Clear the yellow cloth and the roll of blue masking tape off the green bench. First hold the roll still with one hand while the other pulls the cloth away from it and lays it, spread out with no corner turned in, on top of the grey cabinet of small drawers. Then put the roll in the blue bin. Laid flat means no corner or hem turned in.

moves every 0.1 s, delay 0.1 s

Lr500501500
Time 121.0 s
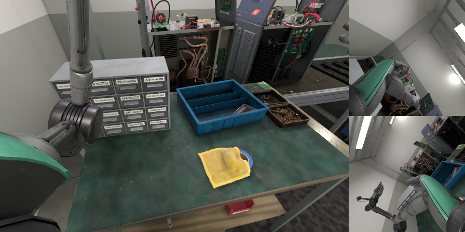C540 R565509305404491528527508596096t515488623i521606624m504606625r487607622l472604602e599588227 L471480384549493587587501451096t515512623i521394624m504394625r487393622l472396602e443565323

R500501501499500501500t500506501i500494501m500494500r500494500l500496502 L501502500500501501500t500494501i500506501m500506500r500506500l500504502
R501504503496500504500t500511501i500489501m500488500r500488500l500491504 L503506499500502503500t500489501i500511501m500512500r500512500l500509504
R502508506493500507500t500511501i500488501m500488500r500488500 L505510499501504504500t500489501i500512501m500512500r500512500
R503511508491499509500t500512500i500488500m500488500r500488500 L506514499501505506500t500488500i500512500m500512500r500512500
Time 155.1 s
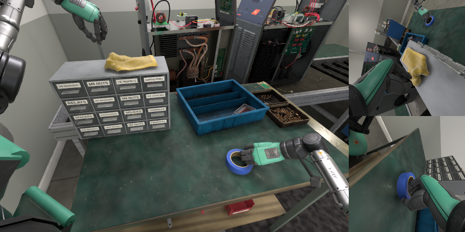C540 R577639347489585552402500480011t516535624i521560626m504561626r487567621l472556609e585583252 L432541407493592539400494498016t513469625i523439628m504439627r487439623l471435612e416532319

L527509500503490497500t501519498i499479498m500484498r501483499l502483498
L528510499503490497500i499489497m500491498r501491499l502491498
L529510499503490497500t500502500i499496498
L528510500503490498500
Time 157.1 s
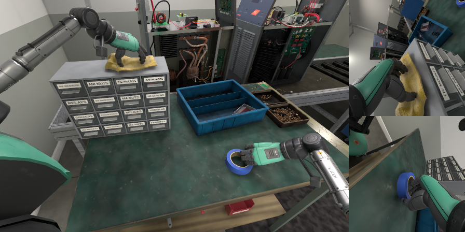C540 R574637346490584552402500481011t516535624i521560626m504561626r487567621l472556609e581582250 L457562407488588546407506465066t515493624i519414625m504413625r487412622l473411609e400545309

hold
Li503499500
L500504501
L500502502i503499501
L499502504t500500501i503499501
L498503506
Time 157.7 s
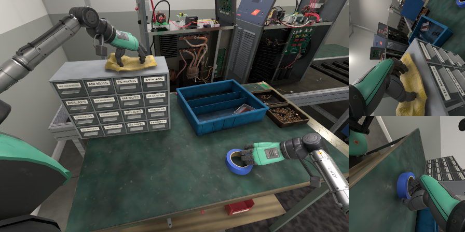C541 R574637346490584552402500481011t516535624i521560626m504561626r487567621l472556609e581582250 L457561407488588546407506465066t515493624i521414626m504413625r487412622l473411609e400545309

L496504510499501501500i502499500
L494504513499502501500i500498500r500502500
L494504516499503501500t500494500i499502500m500502500r500504500l500504500
L493504517499503502500t501486499i498507500m500504500r500504500
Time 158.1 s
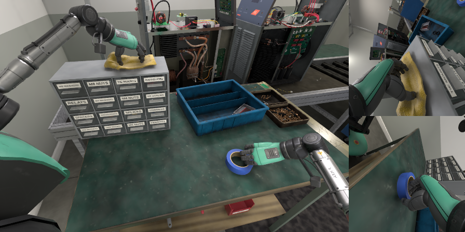C540 R577639348489584552402500480011t516535624i521560626m504561626r487567621l472556609e585583252 L458562412489588546406506466066t515493625i522411626m504413625r487413622l473411609e406547312

L493504518t501479498i499511500m500506500
L492504518500502501500t501484498i500511500m500506500r500504500l500503500
L492504517500503501500t500492498i501510499m500507499r500508500l500507500
L492504517t500499499i501508499m500508499r500511500l500510500
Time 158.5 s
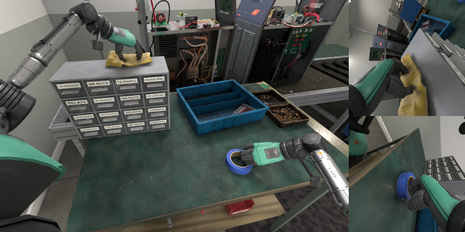C540 R577639347489584552402500480011t516535624i521560626m504561626r487567621l472556609e584583252 L455562419491588546405506470039t516473623i520420626m504419625r487418622l473416609e412547316

Rt503528488i499482493 L492504517499502502500t499502501m500506500r500509500l500509500
L493504515499502501500t499504501i500502500r500506500l500506500
L495504512500502501500m500502501r500504500l500504500
L497504509m500502500r500503500l500503500
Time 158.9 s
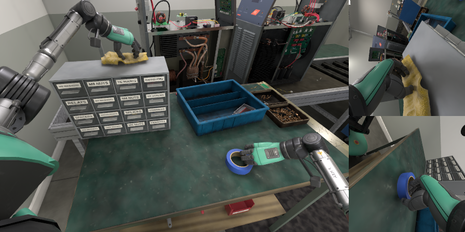C540 R577639347489584552402500480011t516535624i520560626m504561626r487567621l472556609e585583252 L453562425492588546404506473035t515475624i520426624m504426625r487429622l473427609e419546321

L498504505t500501500i501500501
L499504503499500501500t500501500
Lr500501500l500501500
hold
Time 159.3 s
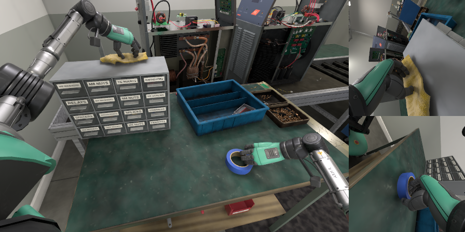C540 R577639347489584552402500480011t516535624i520560626m504561626r487566621l472556609e585583252 L452562426492588547404506473035t515477624i520427625m504427625r487431622l473429609e421545322

hold
Lt500501500
L499504501
L499504497
L499504493499501501500
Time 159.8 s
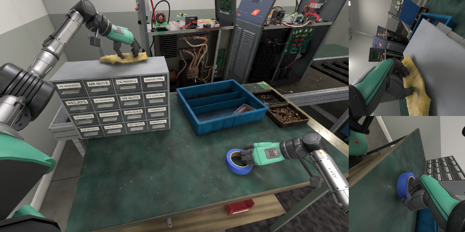C540 R577639348489585552402500480011t516535624i520560626m504561626r487566621l472556609e585583252 L452562426492588547404506473036t515478624i520427625m504428625r487432622l473430609e421545322

L500504489498501501500
L501504485e485502492
L501504482497501501500e482501488
L501503480497501500500
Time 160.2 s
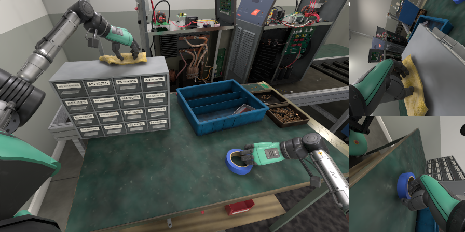C540 R577639347489585552402500480011t516535624i520560626m504561626r487566621l472556609e585583252 L453562421492589546404505474037t515478624i520426625m504428625r487432622l473430609e416546319

L501503480497501500500t500504500i501498500m500497500r500492500l500492500
L502503480497501500500t500509500i501491500m500491500r500489500l500487500
L502503479497501500500t500514501i501484500m500486501r500483500l500485500
L502503479497501501500i502483500l501491500
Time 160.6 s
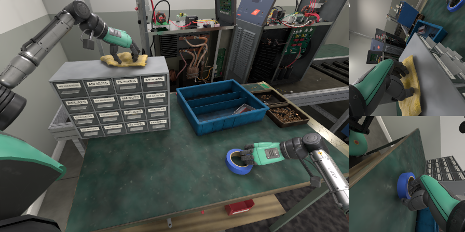C541 R574637346490585552402500481011t516535624i520560626m504561626r487566621l472556609e581582250 L450561411494590543403505475047t515484624i520422625m504422625r487423622l473420610e405545313

L502503479497501501500i502487499r500492500
L502502479497501500500l500497500
L502502479497501500500i502497500l499497499
L502501480497501500500i502499500m500501499
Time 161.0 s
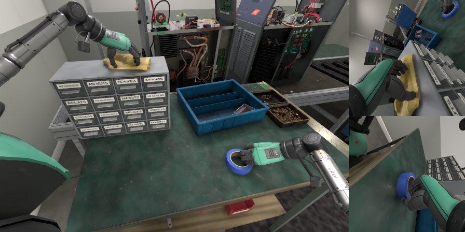C541 R574637346490585552402500481011t516535624i520560626m504561626r487566621l472556609e581582250 L451561402495591541403505476068t515492625i521407624m504412626r487413622l473412610e399543308

L501501481i502501501
L501502483498501500500i502502501
L501501486i501504501m501501500
L501501490498501501500i501504501
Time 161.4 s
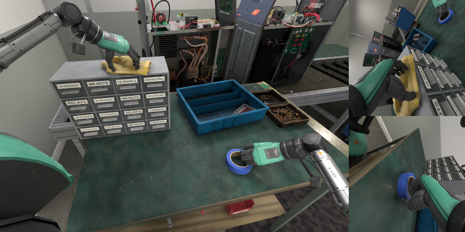C540 R577639347489585552402500480011t516535624i520560626m504561626r488566621l472556609e585583252 L455563396495592539403505476068t515493625i522408625m504413625r487413622l472411609e397541303

L501502494i501505501
L500502498
Li500503500
Li500503500
hold
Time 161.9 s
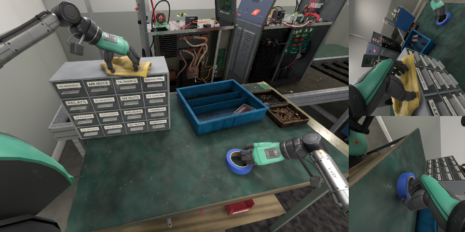C540 R577639347489585552402500480011t516535624i520560626m504561626r487566621l472556609e585583252 L455563393495593537403504477065t515493625i522413626m504414625r487413622l472411609e395540302

hold
L499502500498501497500i499502499
Rt502528488r500500501 L499502501497500495500m499499500
L498501504498498496500
L498501506499496499500
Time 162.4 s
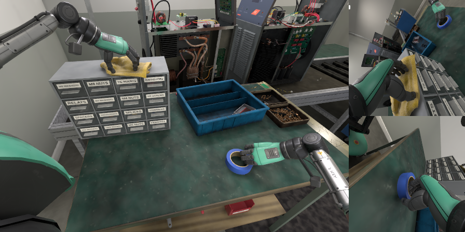C540 R577639347489584552402500480011t516535624i520560626m504561626r487566621l472556609e585583252 L455563393499594535403508476064t514493625i521415625m504413625r487413622l472411609e395540302

Rr500499500 L498501509500494500500t501501499
L498501512500491500500i500499500
L497502514500490500500
L496501514500489500500t501500500m501500500
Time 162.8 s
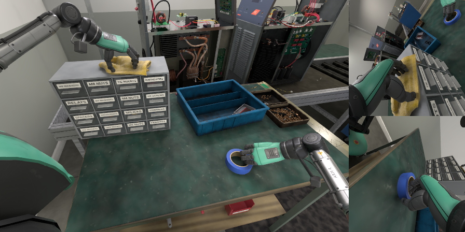C541 R574637346490584553402500481011t516535624i520560626m504561626r487566621l472556609e581582250 L451562397496594534406508467065t514494624i521415625m503413625r487413622l472411609e393540303

L497501514500490500500i500499500
L497501513501491500500t502500501i500499501
L498501510501492500500i500498501m500501501
L498501507500494500500
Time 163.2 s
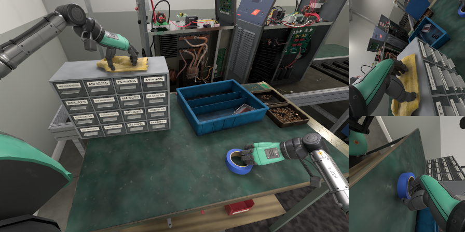C541 R574637346490584553402500481011t516535624i519560626m504561626r487566621l472556609e581582250 L449562402491594534412508454066t515494624i521413625m504413625r487413622l472411609e395542305

L498499504t501499500
L498496502500501500500m500501500
L498491500500505500500
L497488498500508500500i500501499
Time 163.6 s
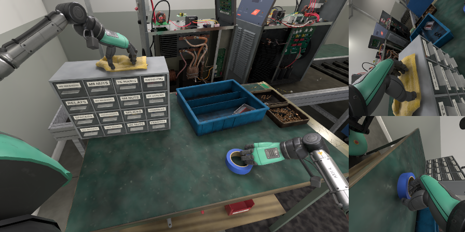C540 R577639347489584552402500480011t516535624i519560626m504561626r487566621l472556609e585583252 L452562404490594533413508452066t516493624i521412626m504413626r487413622l472411609e400544307

L496487496500510500500t499500500
L496488495500511500500
L497490496500510500500
L497493497500508500500
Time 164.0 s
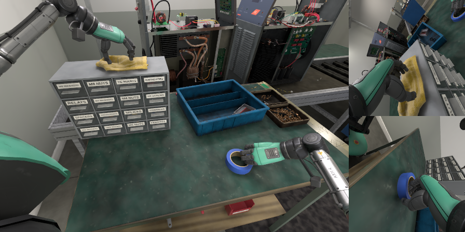C541 R574637346490584553402500481011t516535624i519560626m504561626r487566621l472556609e581582250 L447555401495594535406508466065t515493624i521414625m504413626r487413622l472411609e397542307

L499496498500505500500
hold
hold
hold
L501502500501500500500t500505500i500495500m500495499r500495500l500496499
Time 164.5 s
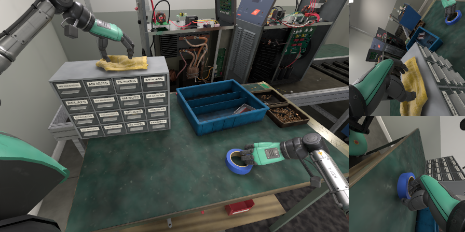C541 R574637346490584553402500481011t516535624i519560626m504561626r487566621l472556609e581582250 L447554401497594535404508471065t515493624i521414625m504413626r487413622l472411609e398542308

L502503500502502501500t500510500i500490500m500490499r500490500l500492497
L504505500503503502500
L506507500504504502500i500494500m500494500
L506508500504504502500
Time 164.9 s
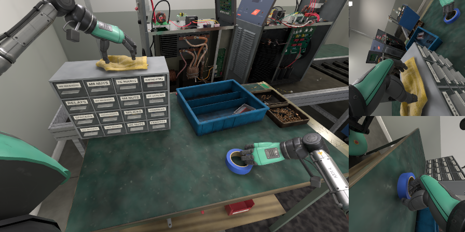C541 R574637346490584553402500481011t516535624i519560626m504561626r487566621l472556609e581582250 L448556401497592538404507475083t515502624i521404625m504404625r487404622l472404606e398542307

L505507499504504502500l500499500
L504507499504504502500
L503507500503503502500
L503507500502502501500
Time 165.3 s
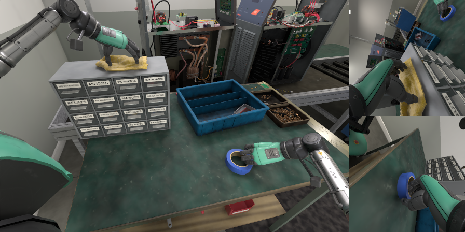C540 R577639347489584552402500480011t516535624i519560626m504561626r487566621l472556609e585583252 L453560402496590544402506480085t515503624i521403625m504403625r487403622l472402606e400544306

L502507500
L501506500
L500505500
L500504500
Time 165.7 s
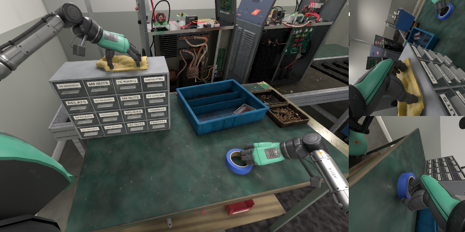C541 R574637346490584553402500481011t516535624i519560626m504561626r487566621l472556609e581582250 L451562401497589545402505482086t515503624i521403625m504403625r487403622l472402606e396543305

Rt501528488i501482493m500491496 L500503500
L500503500
L500503501500500500500
Ri499483494
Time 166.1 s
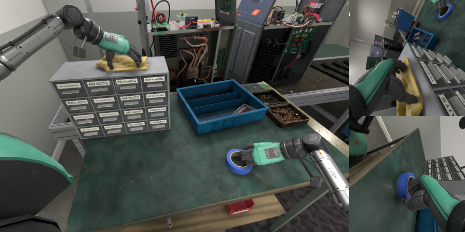C540 R577639348489584553402500480011t516535624i522560626m504561626r488566621l472556609e585583252 L454563402496589545402505481086t513503624i521403625m504403625r487403622l472402606e399544305

Lt502500500
L499502501t503499500
L499502504
L498502507t503499501i500501501
L497503511
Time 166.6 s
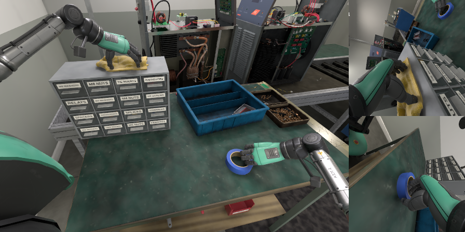C540 R577639347489584553402500480011t516535624i522560626m504561626r488566621l472556609e585583252 L453563403496589546402505481086t514503624i521403625m504403625r487403622l472402606e399544306

L497503514
L496503517
L496503518t503499500
L496503519t501497501m500501500r500504500l500504502
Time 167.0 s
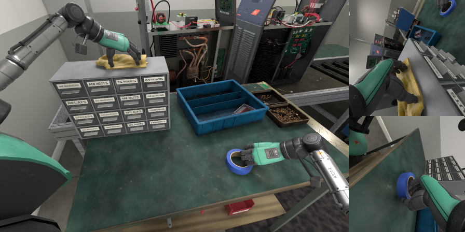C540 R577639348489584553402500480011t516535624i522560626m504561626r488566621l472556609e585583252 L452563408496589545402505481086t515504625i521404626m504403625r487403622l472402606e404546310

L496503519t501492501i500502500m500503500r500505500
L495503519500499500500t501490501i500504500l500504502
L495504519
L496504519t501496500m500502500r500502500l500502501
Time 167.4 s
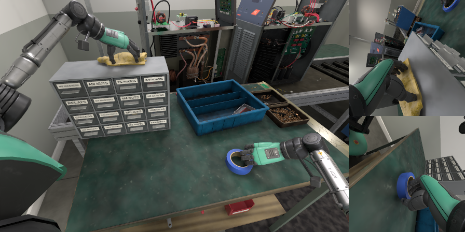C540 R577639347489584553402500480011t516535624i522560626m504561626r488566621l472556609e585583252 L450563416495589545402505481077t514497625i521406626m504406625r487408622l472406608e410547315

L496504519m500503500r500503500l500503501
L496504518t501501500r500503500
L497503516r500503500l500502501
L497503512t502502500
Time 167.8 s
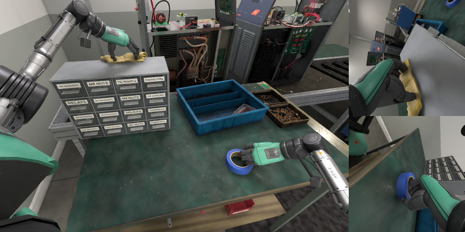C540 R577639347489584553402500480011t516535624i522560626m504561626r488566621l472556609e585583252 L449563423495589546402505481073t513495625i521407626m504408625r487411622l472410609e418545320

L497504509
L498504506t502502500
hold
hold
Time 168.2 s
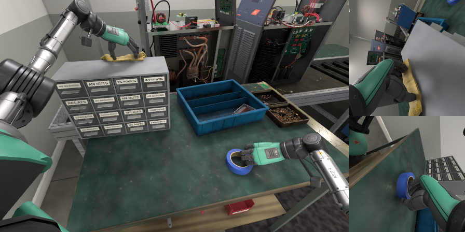C540 R577639347489584553402500480011t516535624i522560626m504561626r488566621l472556609e585583252 L448563426495589546402505481075t513497625i521407626m504409625r487412622l472410609e423543323

hold
Lt502501500
hold
L500503502499499500500i500499500
L499503503499496500500t502501500
L499503505500494500500
L499503506500492500500t502501500
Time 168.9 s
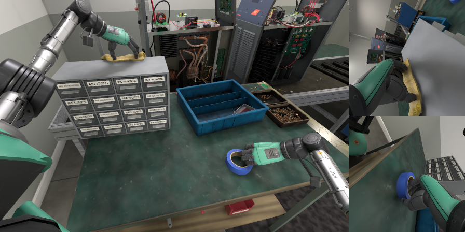C540 R577639347489584553402500480011t516535624i522560626m504561626r488566621l472556609e585583252 L448563427494589545403505477076t513498625i521406626m504409625r487412622l472410609e423543323

L500503505500492500500
Ri498482493 L500503505500493500500
L499503504499495499500
hold
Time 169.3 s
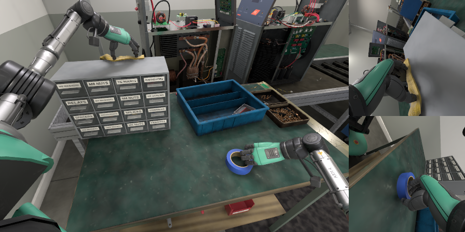C540 R577639347489584553402500480011t516535624i522560626m504561626r488566621l472556609e585583252 L448563428489589545406505467077t513499625i521406626m504409625r487412622l472410609e422544323

L499503502500499500500
hold
hold
hold
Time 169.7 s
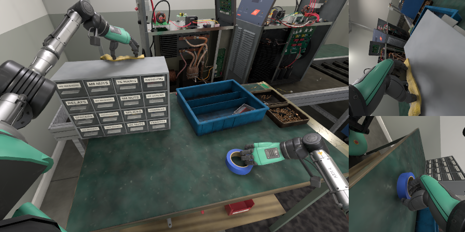C540 R577639347489584553402500480011t516535624i522560626m504561626r487566621l472556609e585583252 L448563429488589544406505466077t513499625i521406626m504409625r487412622l472410609e422544323

hold
hold
hold
hold
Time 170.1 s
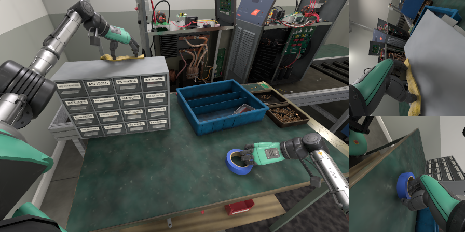C540 R577639347489584553402500480011t516535624i522560626m504561626r487566621l472556609e585583252 L448563429488589544406505466077t513499625i521406626m504409625r487412622l472410609e422544323

hold
hold
hold
hold
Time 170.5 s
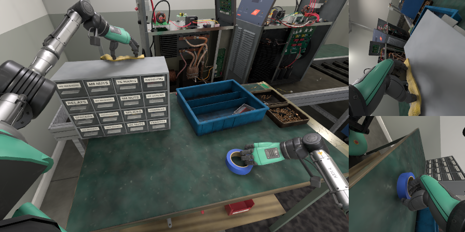C540 R577639347489584553402500480011t516535624i522560626m504561626r487566621l472556609e585583252 L448563429488589544406505466077t513499625i521406626m504409625r487412622l472410609e422544323

hold
hold
hold
hold
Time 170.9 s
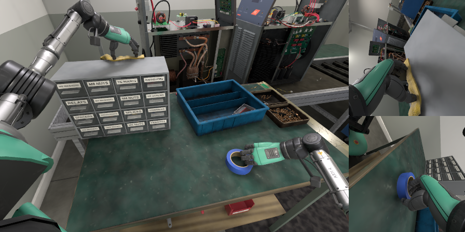C540 R577639347489584553402500480011t516535624i522560626m504561626r487566621l472556609e585583252 L448563429488589544406505466077t513499625i521406626m504409625r487412622l472410609e422544323

hold
L502503500499501500500
L505503499499503500500
L508503497500506500500
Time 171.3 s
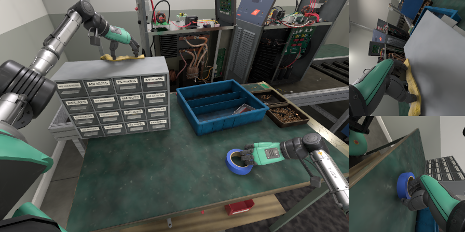C540 R577639347489584553402500480011t516535624i522560626m504561626r487566621l472556609e585583252 L448563429489589544406505467078t513500624i520406626m504409625r487412622l472410609e423543323

L510503496500507500500
L512503496500507500500
L514503495499507500500
L515503494499507500500
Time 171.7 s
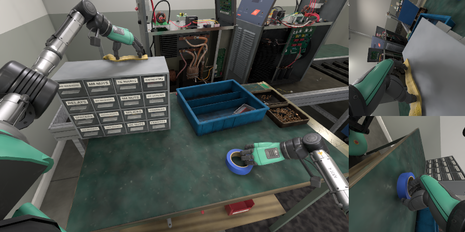C541 R574637346490584553402500481011t516535624i522560626m504561626r487566621l472556609e581582250 L450562426493589546403505477078t512500624i520406626m504409625r487412622l472410609e420543322

L515502494499506499500e500501499
L516503493499505499500e498501499
L515503492500504500500
L515503491500504500500
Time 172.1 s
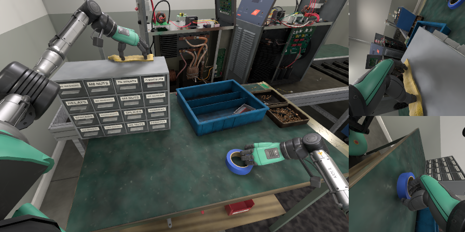C541 R574637346490584553402500481011t516535624i522560626m504561626r487566621l472556609e581582250 L457562423497589546401505485078t512500624i520406626m504409625r487412622l472410609e420543322

L513502491499503500500
L511503489499502500500
L509503486
L506502484
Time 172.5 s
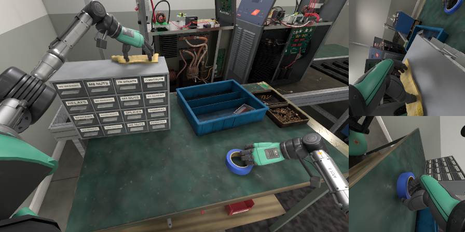C540 R577639347489584553402500480011t516535624i522560626m504561626r487566621l472556609e585583252 L465564419498589546401505487078t512500624i520406626m504409625r487412622l472410609e421546322

L503502482
Rt502528487i498481492 L501502481499499500500
L501502480
L501502480500498499500
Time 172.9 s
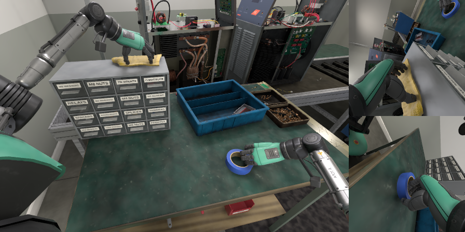C541 R574638346490584553402500481011t516535624i520560626m504561626r487566621l472556609e581582250 L463562411498589546401505487078t512500624i520406626m504409625r487412622l472410609e411547317

L501502480
L500502480499499500500
L499502480
L499502481499499500500
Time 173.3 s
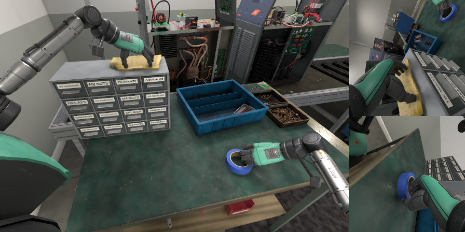C541 R574638346490584553402500481010t516535624i520560626m504561626r487566621l472556609e581582250 L463562402498589546401505485078t512499624i520406626m504409625r487412622l472410609e403547311

L499502482
L499502483499499500500
L499502484499499500500
L499502487
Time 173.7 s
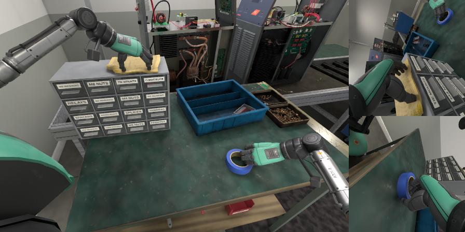C541 R574638346490584553402500481010t516535624i520560626m504561626r487566621l472556609e581582250 L462562395497589546401505484078t512499624i520406626m504409625r487412622l472410609e396544306

L499502491499499500500
L500502495
hold
L500502500
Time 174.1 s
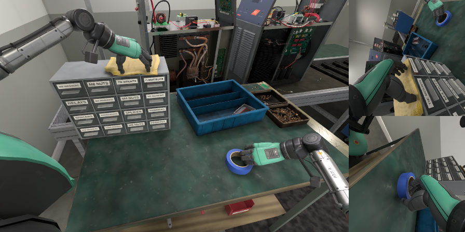C541 R574638346490584553402500481010t516535624i520560626m504561626r487566621l472556609e581582250 L462562391496589545402505483078t512499624i520406626m504409625r487412622l472410609e393541302

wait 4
L499498501
L498494503
L497490506
L496488510
